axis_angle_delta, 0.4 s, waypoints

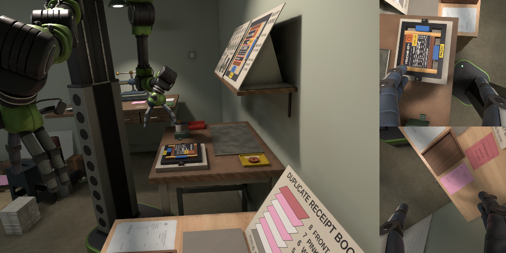R 528 -682 273, 0 0 -100, 100 0 0, 126, tips 0 -75 146, 12 74 147, -12 74 147. L 299 3 159, 25 -25 -94, -86 -51 -9, 126, tips 0 73 146, 12 -74 146, -12 -73 146. Base. Camera 1013 -891 473, -50 82 -29, 86 50 -7

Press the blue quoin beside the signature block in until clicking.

right position: 0.1 -0.1 -0.1; rotation: -0.84 -0.53 0.10 0.1
left position: -0.5 0.5 0.9; rotation: -0.59 -0.81 0.01 1.8; thumb: 0.0 0.2 0.0; index: 0.0 0.0 0.0; middle: 0.0 0.0 0.0
base: 0.0 0.0 0.0
